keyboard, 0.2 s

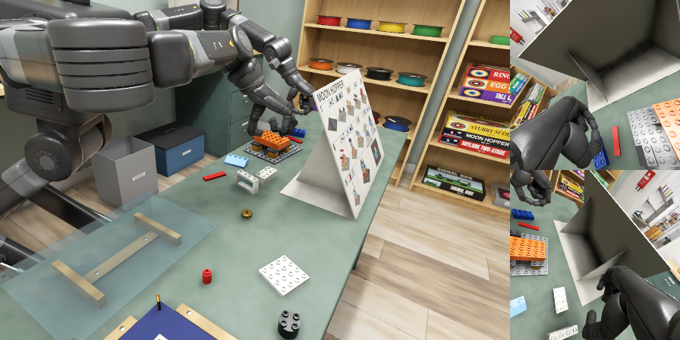R 59 276 658, 1 100 -1, 98 -1 17, 24, tips 17 19 106, 16 74 108, 6 43 74, -10 40 66, -22 39 59. L 177 318 980, 0 100 -1, -95 0 32, 0, tips 18 -39 107, 19 -51 108, 6 -43 74, -10 -41 66, -21 -39 59. Base. Camera 1173, 4 49 87, 100 -8 0

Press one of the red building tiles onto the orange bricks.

R> x1 L> a2 f13 w1 e6 thumb 0 2 -1 index 0 1 -1
